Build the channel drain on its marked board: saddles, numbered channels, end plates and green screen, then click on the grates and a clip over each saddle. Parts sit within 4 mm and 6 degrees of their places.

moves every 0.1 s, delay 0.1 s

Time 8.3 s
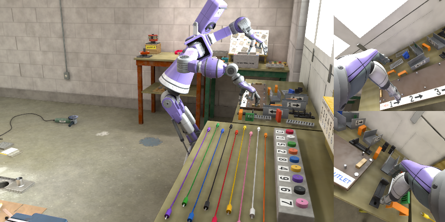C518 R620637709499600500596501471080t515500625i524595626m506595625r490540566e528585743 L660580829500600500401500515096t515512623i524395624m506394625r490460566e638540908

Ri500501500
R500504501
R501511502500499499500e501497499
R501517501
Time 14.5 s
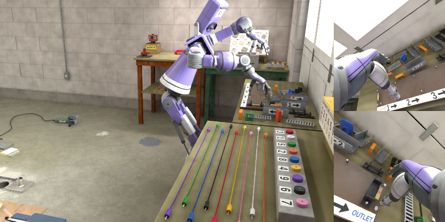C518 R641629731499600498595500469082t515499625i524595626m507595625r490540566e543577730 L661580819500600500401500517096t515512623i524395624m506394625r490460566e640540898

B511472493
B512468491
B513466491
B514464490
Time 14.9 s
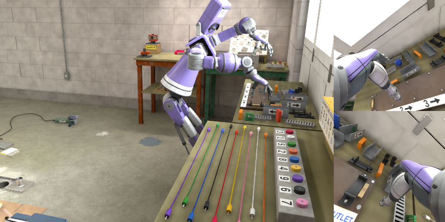C518 R640629715499600498594500467082t515499625i524595626m507595625r490540566e542577717 L663580802500600500402500519096t515512623i524395624m506394625r490460566e644540882

B514462490
B515460489
B515460489
B515461489
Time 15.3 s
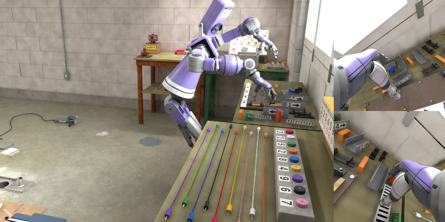C518 R639629695499600499593500464082t515499625i524595626m507595625r490540566e541577700 L664580781500600500402500522096t515512623i524395624m506394625r490460566e648540862

B515461490
B514462490
B514462490
B513464490
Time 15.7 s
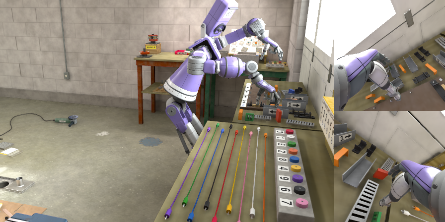C518 R637629675499600499592500461082t515499625i524595626m507595625r490540566e540577683 L665580761500600500403500525096t515512623i524395624m506394625r490460566e651540842

B513466491
B512468491
B511471492
B510474493
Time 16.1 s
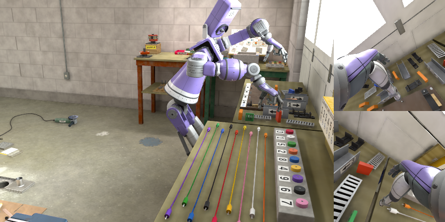C518 R635629659499600499591500459082t515499625i524595626m507595625r490540566e538577669 L666580743500600500404500527096t515512623i524395624m506394625r490460566e653540825

B509478494
B507482495
B505486496
B504490497
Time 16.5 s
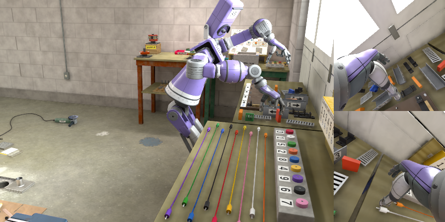C518 R634629649499600499590500457082t515499625i524595626m507595625r490540566e537577661 L666580733500600500404500529096t515512623i524395624m506394625r490460566e655540815

B502494498
hold
hold
hold
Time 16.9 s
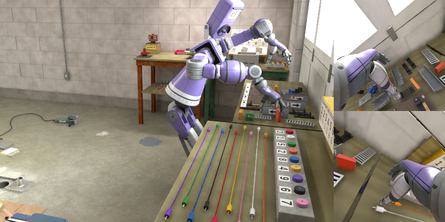C518 R633629647499600499590500457082t515499625i524595626m507595625r490540566e536577659 L665580731500600500404500529096t515512623i524395624m506394625r490460566e655540813

hold
hold
hold
hold
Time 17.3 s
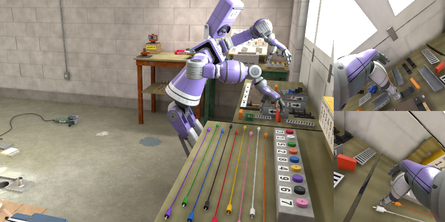C518 R633629647499600499590500457082t515499625i524595626m507595625r490540566e536577659 L665580731500600500404500529096t515512623i524395624m506394625r490460566e655540813

R509500510500499500500t500499500 L506500511500498500500t500498500i500504501m500502500
R519500520500498500500 L513500523500496500500t500493501i500508501m500507500
R530500530500497500500 L521500535500495500500t500490501m500510500
R536500536500497500500 L525500543500494500500i500505500m500505500
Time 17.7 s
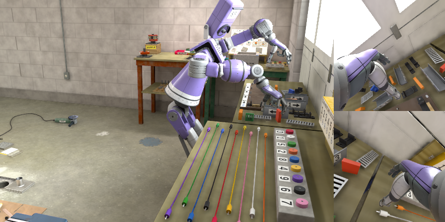C518 R640629654499600499591500459083t515498625i524595626m507595625r490540566e544573658 L670580740500600500403500525090t515506624i524402625m506400625r490460566e656541821

R538500539500497500500 L527500546500493500500t500498501i500501500m501500500e502503542
R538500540501496500500 L527500547500492500500t500493501i500505500m500503500
R539500541501496500500 L527500547500492500500t500499500i500501500m500503500
R540500540500496499500e550485506 L527500548501493500500
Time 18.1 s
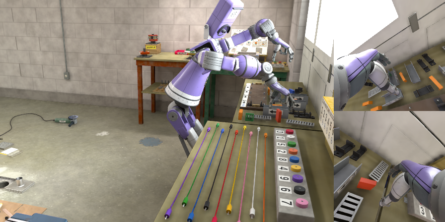C518 R656629670499600499593501464083t515498625i524595626m507595625r490540566e563564657 L681580759500600499401500514079t515499625i524406625m506404625r490460566e657544838

R540500541500496499500e550488510 L528500548501493500500t500503499
R539500540501496499500e549491513 L527501547500492500500
R538499540501496500500e548493516 L527504546500492500500t500501500
R538499540500497500500 L527506546500492500500
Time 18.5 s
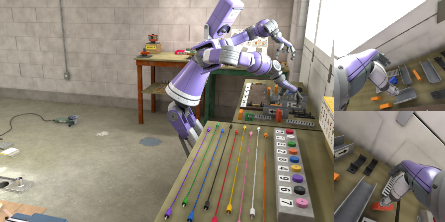C518 R673629687499600500595500469083t515498625i524595626m507595625r490540566e584559663 L692580779500600500400500504082t515502624i524405625m506404625r490460566e654547853

R539500540500497499500 L527512546500493500500
R539500539500496499500 L525515544500493500500e490512529
R538503539500496499500 L524523542501493500500
R536507536500496500500 L522529539501492500500
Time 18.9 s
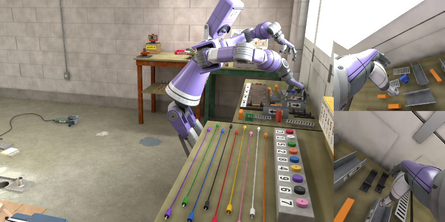C518 R689630704500600499597500474083t515498625i524595626m507595625r490540566e603558674 L703587797500600500400500493083t515502624i524405625m506404625r490460566e651553865

R527515527 L519538533500492500500
R517520517500498499500e516522510 L516543527500492500500
R506515506e504520500 L511546519500494500500
Re500511498 L507548513500495499500
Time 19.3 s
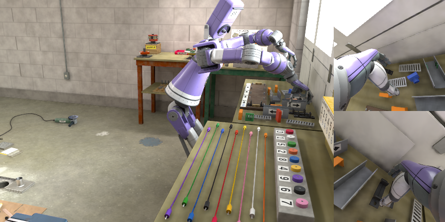C518 R697636712500600500597500477083t515498625i524595626m507595625r490540566e612564680 L710604809499600500402499483083t515502624i524405625m506404625r490460566e649562871

L504541506500497499500
L502534503
L501518501
hold
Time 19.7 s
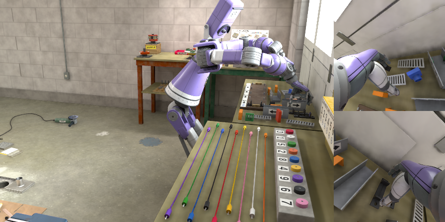C518 R697636712500600500597500477083t515498625i524595626m507595625r490540566e612565679 L711618811500600500402500480083t515502624i524405625m506404625r490460566e649568872

L499500500
hold
R500498500
R499488499
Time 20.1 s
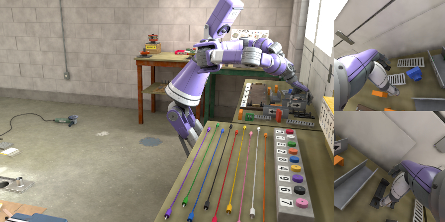C518 R697636712500600500597500477083t515498625i524595626m507595625r490540566e612564679 L711618811500600500402500480083t515502624i524405625m506404625r490460566e649568872

R497475498
R491462494
R482457490
R471461483
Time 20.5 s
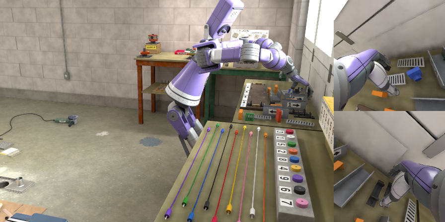C518 R693622710501600499597499477083t515498625i524595626m507595625r490540566e606557676 L711618811500600500402500480083t515502624i524405625m506404625r490460566e649568872

R463471478e461491475
R457482474501500501500 Le500495499
R453489472
R452495472
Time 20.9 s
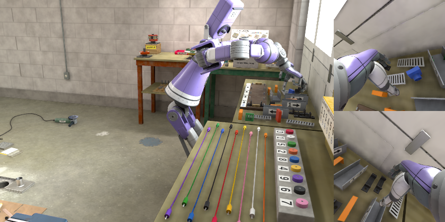C518 R676612700501600500597499477083t515498625i524595626m507595625r490540566e588554665 L711618811500600500402500480083t515502624i524405625m506404625r490460566e649566872

R453501472
R454500472e447517483
R455501473
R461501477
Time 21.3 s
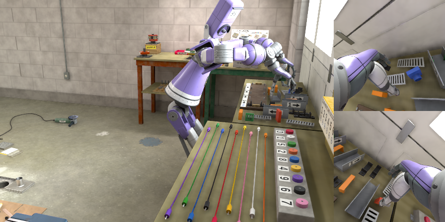C518 R657613688501600500597499477083t515498625i524595626m507595625r490540566e566560658 L711618811500600500402500480083t515502624i524405625m506404625r490460566e649567872

R470500482
R483500490
hold
hold
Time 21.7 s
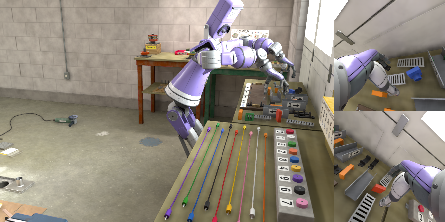C518 R648613683500600500597500477083t515498625i524595626m507595625r490540566e556564657 L711618811500600500402500480083t515502624i524405625m506404625r490460566e649567872

hold
hold
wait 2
R499500498500501500500
R498500495499502500500
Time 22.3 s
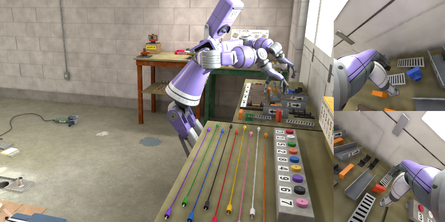C518 R648613683500600500597500477083t515498625i524595626m507595625r490540566e556564657 L711618811500600500402500480083t515502624i524405625m506404625r490460566e649567872

R497499492499502500500
R496498490499503500500
R494498487499504500500e491500501
R493499485499505500500e489499501
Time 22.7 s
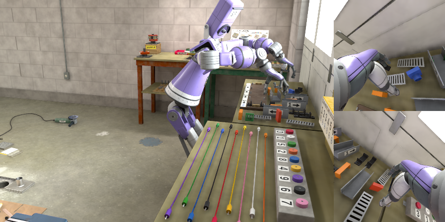C518 R647612679500600499596500473083t515498625i524595626m507595625r490540566e553565657 L711618811500600500402500480083t515502624i524405625m506404625r490460566e649567872

R493498484500505499500e489499502
R492499483500506500500e488501501
R491499483500506500500e488504501
R490500482500507500500e487507501
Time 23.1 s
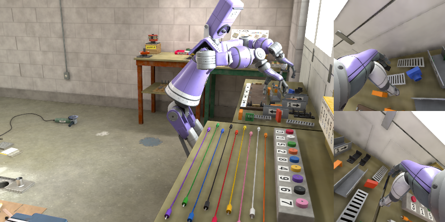C518 R643612672500600499594499465083t515498625i524595626m507595625r490540566e548566657 L711618811500600500402500480083t515502624i524405625m506404625r490460566e649567872

R490501483501507499500e487508502
R490502484501507499500e489510501
R490504485502507500500e490511501
R492506487503506500500
